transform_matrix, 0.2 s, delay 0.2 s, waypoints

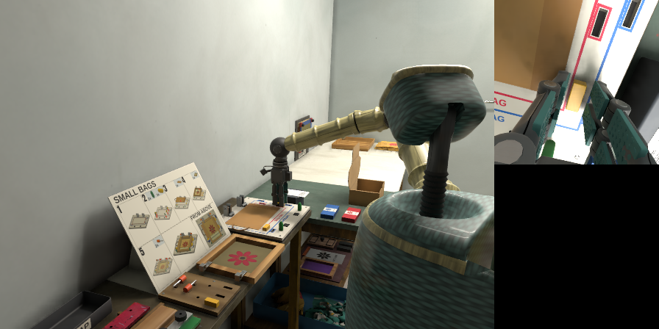R 789 -435 28, -1 0 -100, 31 -95 -1, 28. Camera -181 784 595, 67 -70 -25, -72 -69 -1
matrix: 0.951 0.310 -0.015 0.789 0.310 -0.951 0.002 -0.435 -0.013 -0.006 -1.000 0.028; gripper: 0.028

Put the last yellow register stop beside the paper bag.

matrix: 0.953 0.303 -0.007 0.769 0.303 -0.953 -0.009 -0.394 -0.009 0.006 -1.000 0.078; gripper: 0.034
